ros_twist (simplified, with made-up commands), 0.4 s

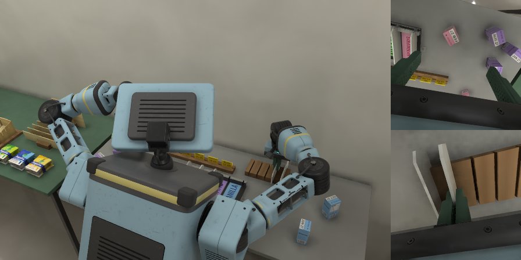R 613 -254 58, 0 0 -100, -1 100 0, 3. L 326 261 273, 0 0 -100, -1 100 0, 110. Base. Camera -495 -457 1104, 70 38 -61, 44 -90 -5

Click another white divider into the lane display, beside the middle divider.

right_twist: {linear: {x: -0.071, y: 0.065, z: 0.067}, angular: {x: 0.00, y: 0.00, z: 0.00}}
right_gripper: {position: 0.000}
left_twist: {linear: {x: 0.000, y: 0.000, z: 0.000}, angular: {x: 0.00, y: 0.00, z: 0.00}}
left_gripper: {position: 0.110}
cmd_vel: {linear: {x: 0.000, y: 0.000}, angular: {z: 0.000}}
